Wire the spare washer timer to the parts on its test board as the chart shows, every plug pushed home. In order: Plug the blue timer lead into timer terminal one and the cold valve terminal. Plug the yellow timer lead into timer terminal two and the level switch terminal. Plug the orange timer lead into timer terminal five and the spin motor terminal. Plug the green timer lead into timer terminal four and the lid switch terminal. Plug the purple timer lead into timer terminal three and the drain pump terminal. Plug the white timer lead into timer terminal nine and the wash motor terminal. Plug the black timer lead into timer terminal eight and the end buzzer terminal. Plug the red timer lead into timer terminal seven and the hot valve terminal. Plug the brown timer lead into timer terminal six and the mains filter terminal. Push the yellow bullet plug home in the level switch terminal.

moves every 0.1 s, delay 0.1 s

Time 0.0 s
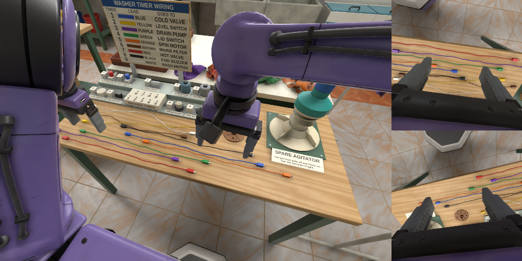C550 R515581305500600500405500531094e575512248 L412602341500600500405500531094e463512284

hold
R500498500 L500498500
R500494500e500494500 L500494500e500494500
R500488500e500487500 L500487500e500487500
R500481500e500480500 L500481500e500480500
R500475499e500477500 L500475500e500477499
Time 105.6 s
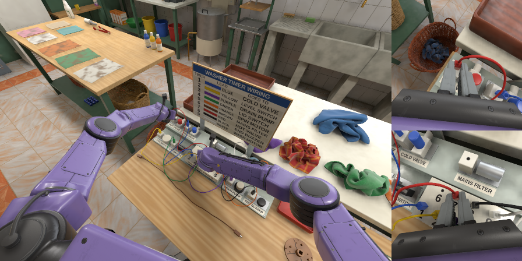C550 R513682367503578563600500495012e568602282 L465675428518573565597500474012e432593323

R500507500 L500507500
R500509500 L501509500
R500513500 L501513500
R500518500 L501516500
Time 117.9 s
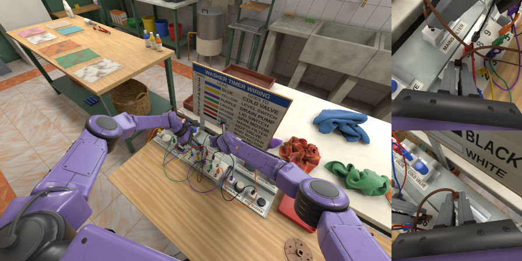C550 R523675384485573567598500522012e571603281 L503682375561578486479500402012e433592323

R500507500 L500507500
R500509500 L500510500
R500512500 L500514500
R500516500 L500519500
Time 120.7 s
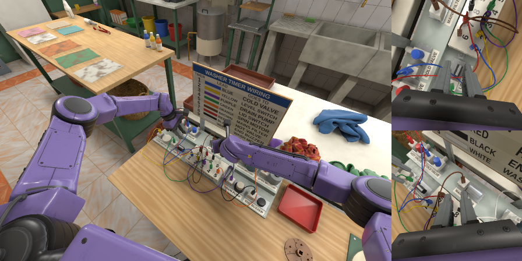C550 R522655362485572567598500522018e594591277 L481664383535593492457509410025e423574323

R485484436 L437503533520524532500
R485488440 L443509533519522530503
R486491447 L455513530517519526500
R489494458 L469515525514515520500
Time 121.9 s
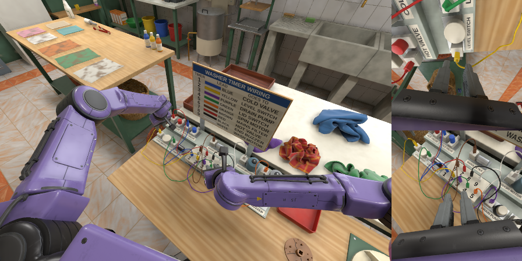C550 R514646326485573567598500522018e602585273 L450671401480594527419500442028e432570325

L494523508501500501500
L492532510
L492532510
L493527508
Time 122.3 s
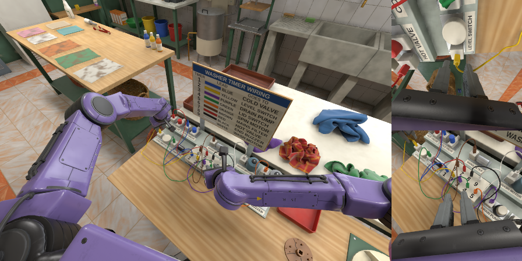C550 R514646327485573567598500522018e602584273 L449677404480594528419500442028e434576325

L495522506
L497514504
hold
hold
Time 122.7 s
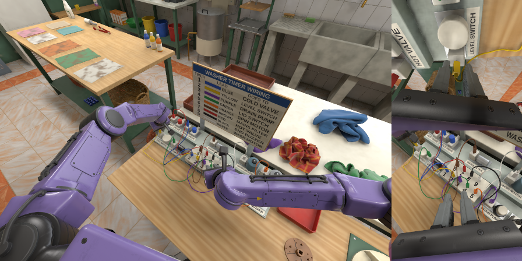C550 R514646327485573567598500522018e602585273 L446686406479594528419500442028e437586325

hold
L500500500500500500472
L500500500
hold
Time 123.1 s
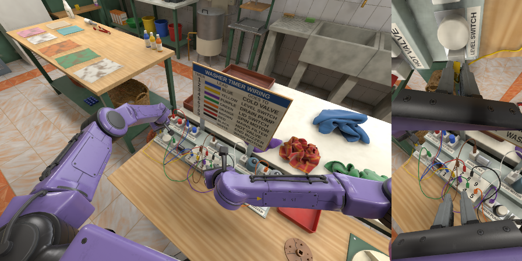C550 R514646327485573567598500522018e602585273 L447686406480594528419500442012e437586325

hold
R499500500 L499502499
L499504499
L499507499
L499509500
L499511500
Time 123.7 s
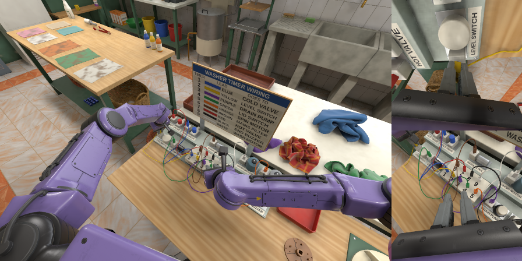C550 R513646327485572567598500522018e601585274 L446686407480594529419500442012e437587325

L499510500
L499510499
hold
hold
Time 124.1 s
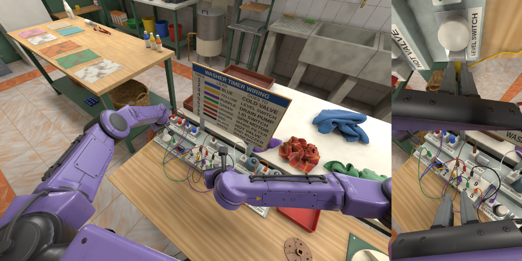C549 R513646327485572567598500522018e601585274 L446687407479593529419500442012e438588326

hold
L499517499498500499500
L498523498
L498526498498500499500
L498527498
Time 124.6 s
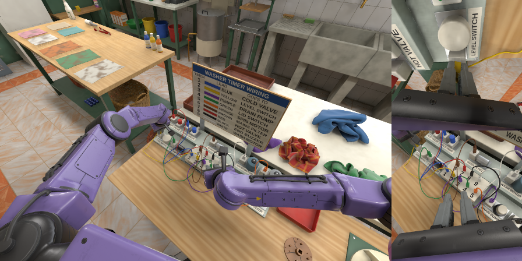C549 R513646327485572568598500522018e601585276 L446687409480593529419500442012e438590326

L498527498497500499500
L498526498
L498521498
L498516498
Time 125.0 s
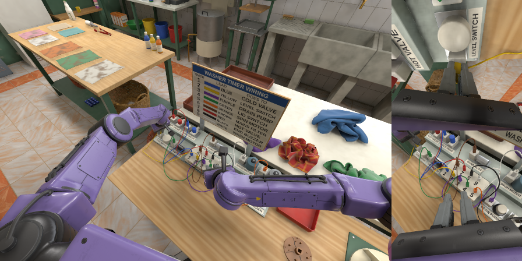C549 R513646328485572568598500522018e601585276 L446687409479593529419501441012e439592327

L498512498
L499509498
L499508498
hold
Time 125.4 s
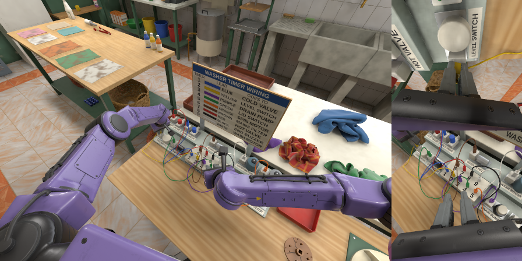C549 R513646327485572567598500522018e601585274 L446687407480594529419500441012e438589325

hold
hold
L499506497
L498504497
hold
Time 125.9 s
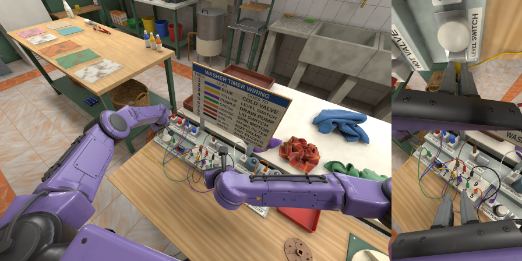C550 R513646327485572567598500522018e601585274 L446687407480594528419500442012e438589325

L499503497498500500500
hold
hold
hold
hold
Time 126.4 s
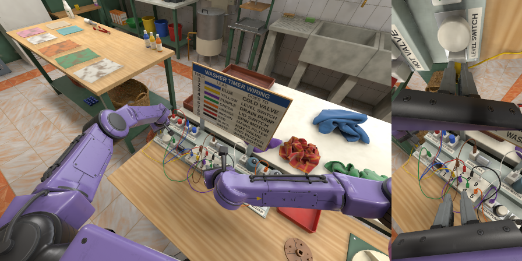C550 R513646327485573567598500522018e601585273 L446687406480594528419500442012e437588325

hold
L498499496
L498495496
L498494495
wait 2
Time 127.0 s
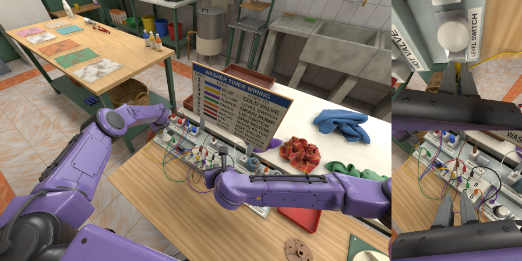C550 R513646326485573567598500522018e601584272 L446687405481594527419500442012e436587323

hold
hold
hold
L498493495498499501510
L498490495499499501507
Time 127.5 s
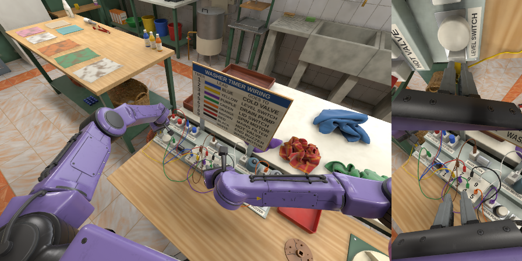C550 R513646326485573567598500522018e601584272 L446687405481594528419500442012e436586324

L499490496
hold
L500500500499500501500
hold
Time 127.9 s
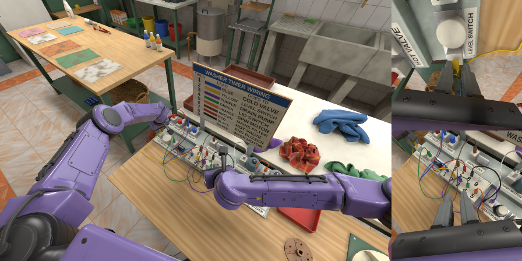C550 R513646327485573567598500522018e601585274 L446684405480594527419500441019e435584325

hold
hold
hold
L500500499500500500481
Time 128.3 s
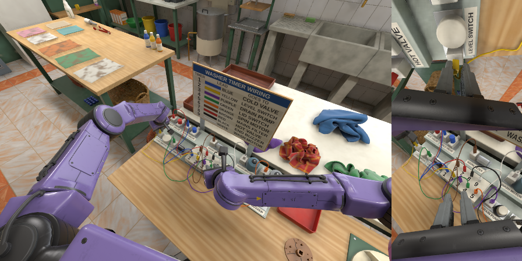C550 R513646327485573567598500522018e601585273 L446684405480594526419499441019e436584325

hold
hold
hold
hold
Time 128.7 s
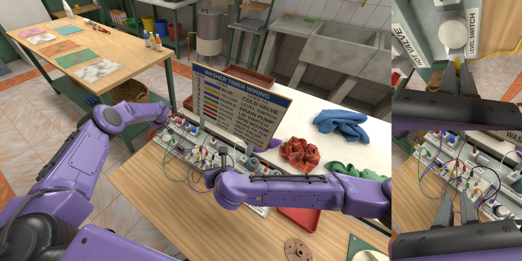C550 R513646327485573567598500522018e601585273 L446684405480594527419499442012e435584325

L498498498
L498496498
L498494498
L498492498
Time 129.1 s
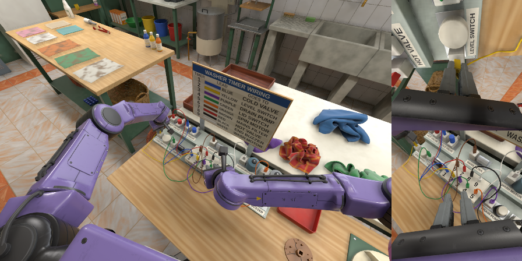C550 R513646326485573567598500522018e601584273 L447684405480594527419500442012e435584324

L498491498
hold
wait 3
L497492499501499502500
L497493500502499502500
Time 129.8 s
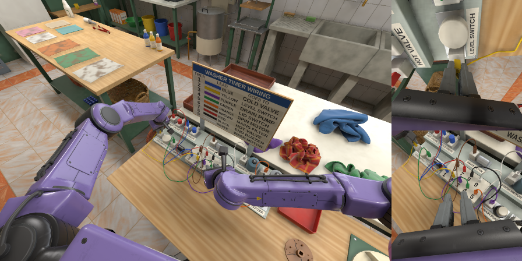C550 R513646326485573567598500522018e601584272 L447684404481595526419500442012e435583324

L497496500
L497499500
L496500500
L496502500
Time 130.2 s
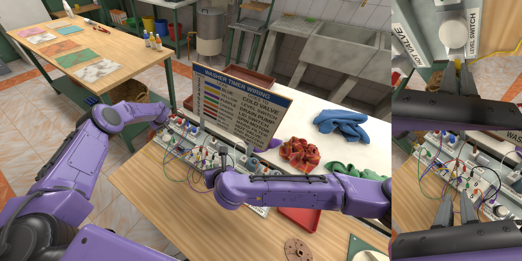C550 R513646326485573567598500522018e601585273 L446684405480594527419500441012e435584325

hold
hold
L496500500
L496498500500500502512
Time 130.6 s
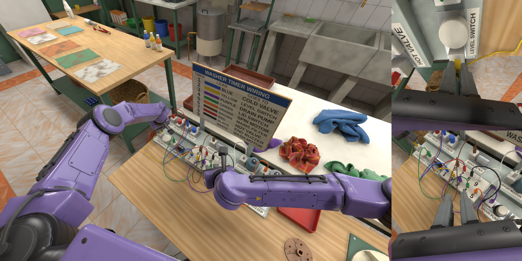C550 R513646327485573567598500522018e601585274 L446684406480594528419500441012e435584325

hold
hold
hold
hold
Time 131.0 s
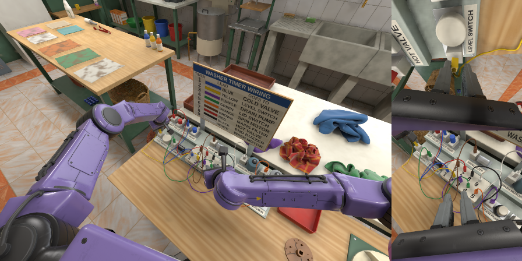C550 R514646327485573567598500522018e602585273 L446683406479594528419499441024e436584325

hold
hold
hold
L502503501500500499500
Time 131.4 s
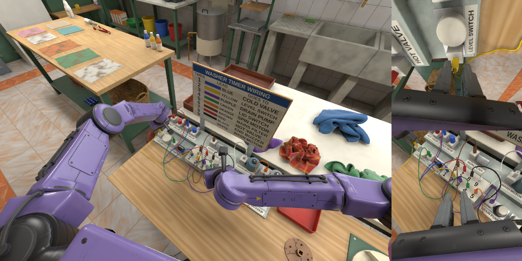C550 R513646327485573567598500522018e601585273 L446683406478594528419499441024e436584325

L503505502500500498500
L503505501
hold
hold
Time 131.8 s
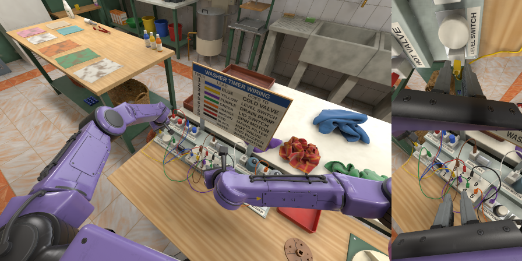C550 R513646327485573567598500522018e601585273 L447685406480594528419500441024e436585325

L500500500
L500500500500500500476
hold
L500500500
hold
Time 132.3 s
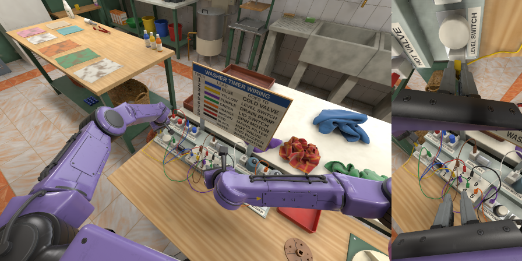C550 R513646327485573567598500522018e601585273 L447685406480594528419500441012e436586325

L500501500
L500504500
L500507500
L500509500
L500511500
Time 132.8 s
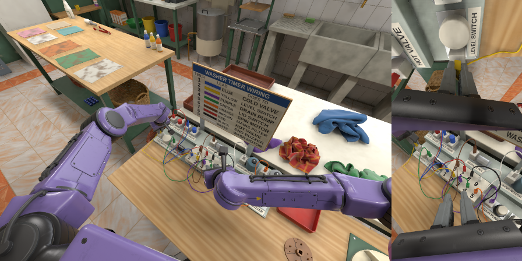C549 R513646327485572567598500522018e601585274 L447685407480594528419500441012e437587326

hold
L500508500
L500504500
L500502500499500500512
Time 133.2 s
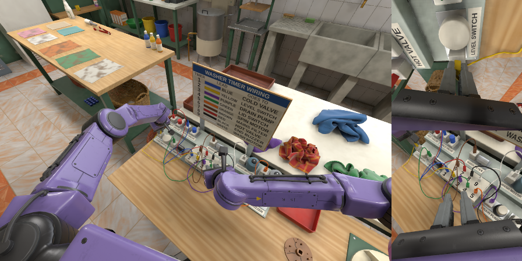C549 R513646327485572567598500522018e601585274 L447686407480594528419500441012e437587326

hold
hold
L500499499
hold
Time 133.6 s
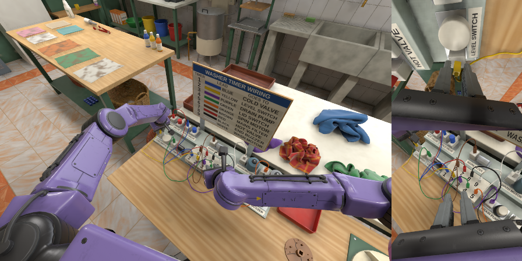C550 R513646326485573567598500522018e601585273 L447686406480594527419500441024e437587324

hold
hold
hold
hold
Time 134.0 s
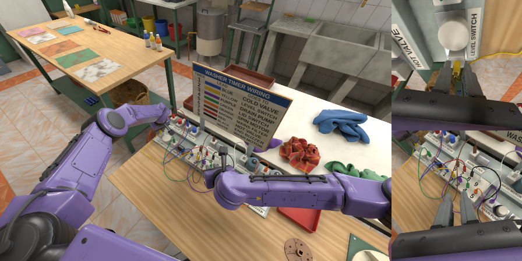C550 R513646327485573567598500522018e601585273 L447686406480594527419500441024e437587325

L502489497
L504477493e492469502
L505461486
L503452479
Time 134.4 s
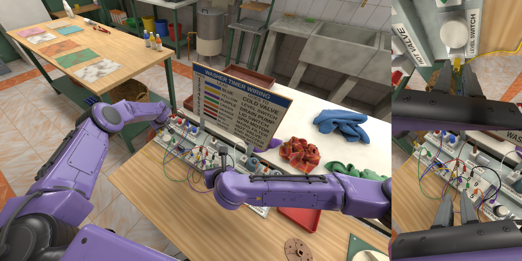C550 R513646327485573567598500522018e601585273 L448681405480594528419500441024e436583325

L496450471
L487454465
L477462460
L470469457
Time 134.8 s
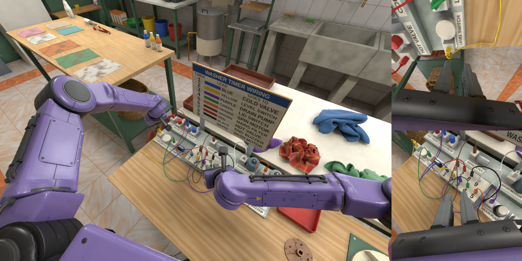C550 R513646327485573567598500522018e601585273 L445664395480594528419500441024e426562323

L465475456
L464479456
L464483457
L466487460
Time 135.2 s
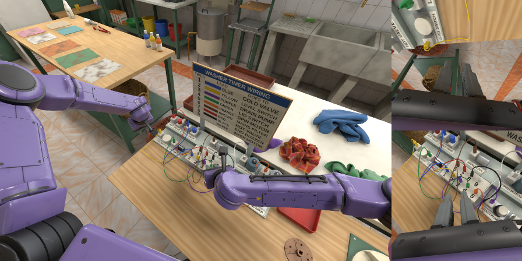C550 R513646327485573567598500522018e601585273 L433655379480594528419501441024e411548313

L472491467
L479494476
L488497487
hold
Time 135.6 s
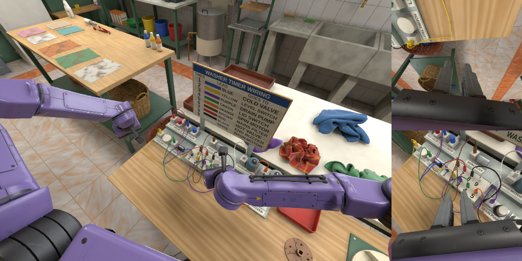C550 R514646327485573567598500522018e602585274 L424651368480594528419501441024e399544303

L499499499500500500500
L500500500
hold
hold
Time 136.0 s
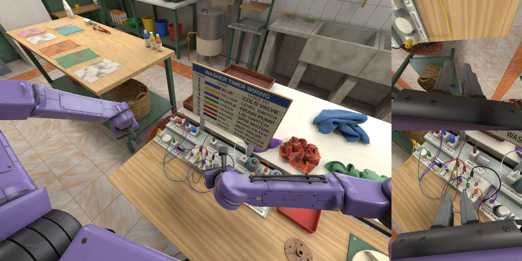C550 R513646327485573567598500522018e601585273 L423651367480594528419501441024e398543301

hold
hold
hold
hold
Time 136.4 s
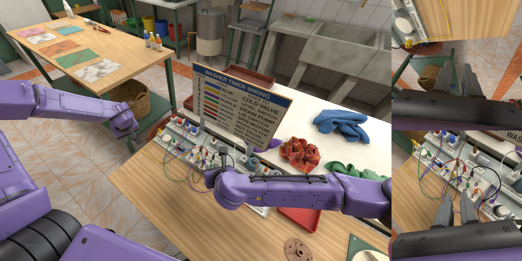C550 R513646327485573567598500522018e601585273 L423651367480594528419501441024e398543301

hold
hold
hold
hold
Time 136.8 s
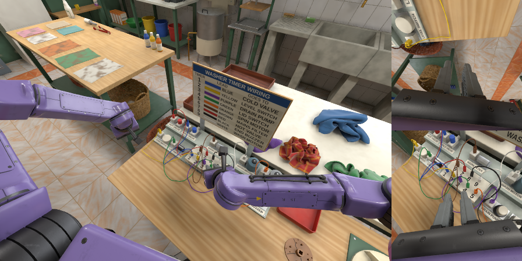C550 R513646327485573567598500522018e601585273 L423651367480594528419500441024e398543301

done
